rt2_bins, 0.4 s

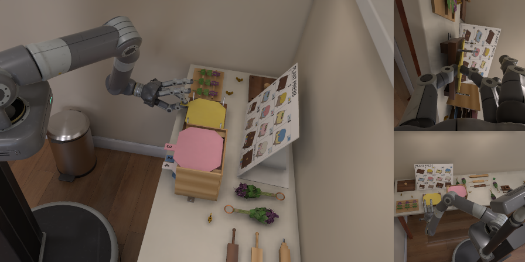R 611 334 56, 94 -30 -17, 17 -5 98, 0, tips 0 -12 175, 30 97 176, 0 9 177, -30 97 176. Base. Camera 419 -738 1006, 17 68 -71, 98 -16 9

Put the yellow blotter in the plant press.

0 128 128 122 128 129 128 255 128 128 128 128 128 128 128 128 128 128 128 128 128 128 128
